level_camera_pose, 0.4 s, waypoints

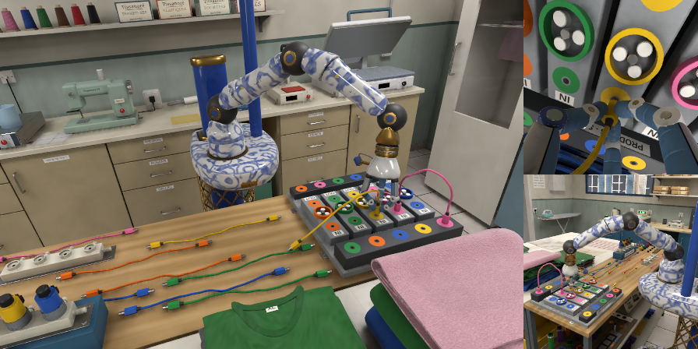R 298 531 734, -11 97 -23, 99 13 6, 9, tips 0 -12 144, 11 6 143, -10 8 144. Base. Camera 612, -3 48 88, 100 7 0
R575633433489597477599513506009t500500500i500500500m500500500 B500500500

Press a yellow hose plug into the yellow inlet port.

R574635433488596476599513506031t500529479i466481468m534477466 B500499500
